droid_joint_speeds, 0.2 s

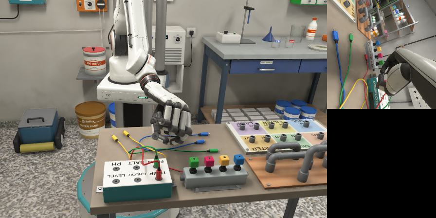R joints -20 16 127 -21 -30 -11, 638 253 84, 58 -5 -81, 42 88 24, 0, tips 24 54 155, 26 79 157, 9 61 105, -14 57 94, -30 56 85. Torso joints 527. Base. Camera 1348 288 547, -90 -7 -43, -9 100 3

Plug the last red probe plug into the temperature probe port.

[-0.08, -0.02, -0.17, -0.25, 0.56, 0.69, 1.00, 0.000, 0.000, 0.000, 0.000, 0.000, 0.000, 0.000, 0.000, 0.000, 0.000, 0.000, 0.000, 0.000, 0.000, 0.000, 0.000, 0.000, 0.000, 0.00]
